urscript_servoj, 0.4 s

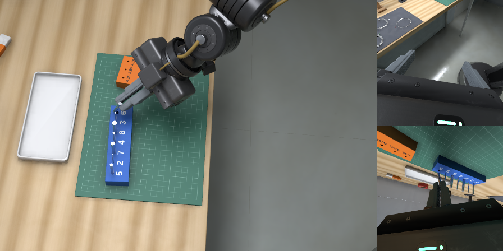R joints 14 106 -48 101 -17 -15 94, 444 -736 68, 63 -32 -71, 13 94 -31, 4. L joints 75 38 -57 102 -66 20 -127, 530 80 189, -2 -83 -56, -96 17 -20, 110. Torso joints 638. Camera 765 -274 1015, -35 -33 -88, -75 66 5
servoj([0.2519, 1.8418, -0.8382, 1.7594, -0.2909, -0.2606, 1.6412]) # right
rq_move(245) # right
servoj([1.3141, 0.6634, -0.9866, 1.7852, -1.1479, 0.3503, -2.2182]) # left
rq_move(0) # left
set_torso([0.638])

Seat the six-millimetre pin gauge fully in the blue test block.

servoj([0.2371, 1.8280, -0.7713, 1.7498, -0.3866, -0.2652, 1.6510]) # right
rq_move(250) # right
servoj([1.3141, 0.6632, -0.9869, 1.7839, -1.1479, 0.3507, -2.2193]) # left
